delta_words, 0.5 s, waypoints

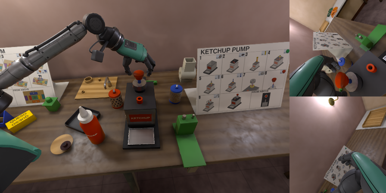R 386 -65 164, -59 37 72, 81 26 53, 96, tips 15 -12 123, 21 106 124, 4 106 125, -13 107 122, -28 104 102. L -33 294 432, 4 97 26, -100 4 2, 58, tips 14 -9 124, 24 -82 125, 6 -82 125, -10 -41 60, -22 -40 54. Base. Head 22 39. Camera 520, -3 70 71, 100 4 0

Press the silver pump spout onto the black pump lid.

R right 0 L left 3 up 16 near 3 close 8t501495500i500502500m501502500r500502506l501502505 B500500500
